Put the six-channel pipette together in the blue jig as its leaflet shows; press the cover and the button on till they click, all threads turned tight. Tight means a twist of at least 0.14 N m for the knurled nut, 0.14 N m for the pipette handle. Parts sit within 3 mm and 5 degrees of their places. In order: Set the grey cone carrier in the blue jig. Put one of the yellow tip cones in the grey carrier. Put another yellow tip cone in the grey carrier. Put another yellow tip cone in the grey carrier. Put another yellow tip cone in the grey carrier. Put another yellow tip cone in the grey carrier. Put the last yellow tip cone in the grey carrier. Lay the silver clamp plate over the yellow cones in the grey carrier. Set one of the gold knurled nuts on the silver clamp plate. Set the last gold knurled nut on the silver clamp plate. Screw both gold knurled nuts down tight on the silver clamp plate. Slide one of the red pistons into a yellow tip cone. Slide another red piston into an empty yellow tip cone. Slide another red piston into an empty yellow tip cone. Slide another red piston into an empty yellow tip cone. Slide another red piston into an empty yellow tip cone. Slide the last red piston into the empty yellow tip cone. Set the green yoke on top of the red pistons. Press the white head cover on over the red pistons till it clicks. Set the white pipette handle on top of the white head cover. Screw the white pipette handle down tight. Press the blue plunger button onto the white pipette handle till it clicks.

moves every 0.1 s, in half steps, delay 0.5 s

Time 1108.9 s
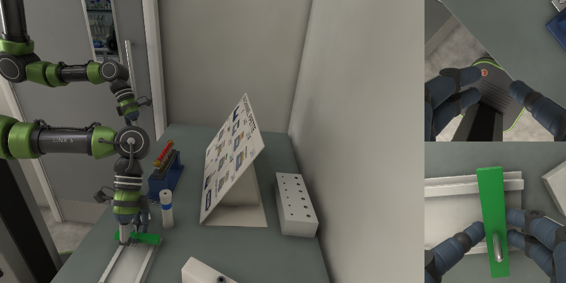C529 R456622352501600504512496599016t500483645i512516646m488516646e374548354 L433604450508599514555508417026t500522645i512479647m488479647e333545466

R442444624502416502500
R466444628502416502500
R492446627502418502500
R522448624502420502500
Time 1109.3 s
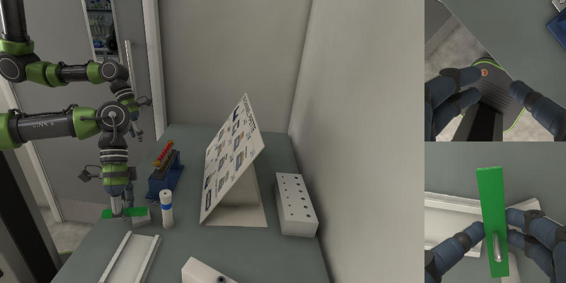C529 R445612366500600503483497598015t500483645i512516646m488516646e364547349 L433604450508599514555508417026t500522645i512479647m488479647e333545466

R550448622502420502500
R570450618502422502500
R583454612502426500500
R582464600502438500500
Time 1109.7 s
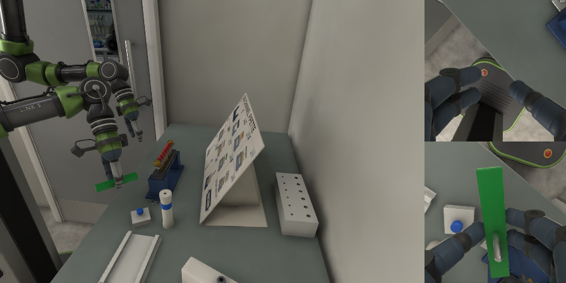C529 R436603386498600503440497580015t500483645i512516646m488516646e362545340 L433604450508599515555508417026t500522645i512479647m488479647e333545466

R572478583502452500500
R552498559502466500500
R532516537502478500500
R514522517
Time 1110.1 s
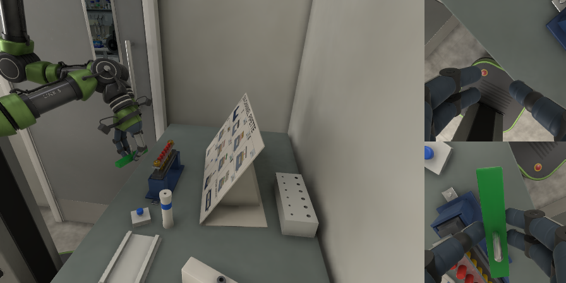C529 R444595406495600502411495546015t500483645i512516646m488516646e372548347 L433604450508599514555508417026t500522645i512479647m488479647e333545466

R503516506
hold
hold
hold
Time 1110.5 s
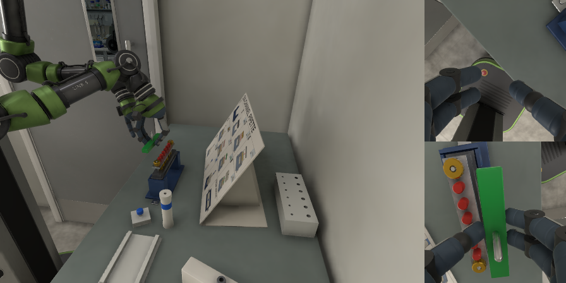C529 R455592419495600501402494520015t500483645i512516646m488516646e383548359 L433604450508599514555508417026t500522645i512479647m488479647e333545466

hold
hold
hold
R498498498
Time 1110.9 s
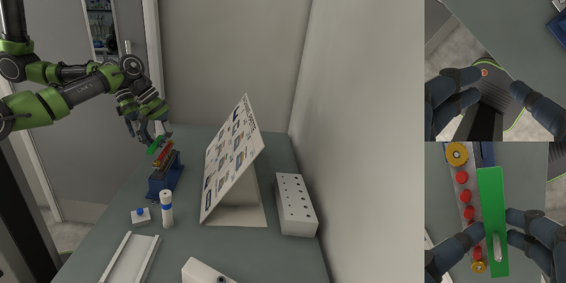C529 R457595421495600501402495516015t500483645i512516646m488516646e384548360 L433604450508599514555508417026t500522645i512479647m488479647e333545466

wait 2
R516498494500498498500
R529500493
R537506492
R533512493
R522516494
R510516497
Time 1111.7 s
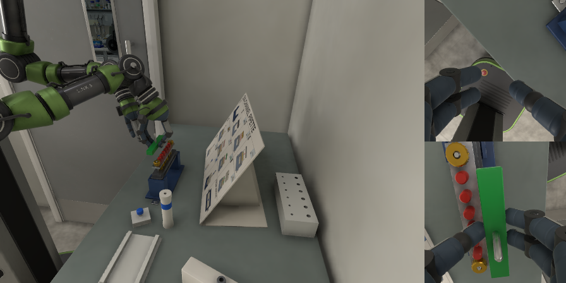C529 R457595421495600501402495516015t500483645i512516646m488516646e384548360 L433604450508599514555508417026t500522645i512479647m488479647e333545466

R502516498
R498514498
R498512498
hold
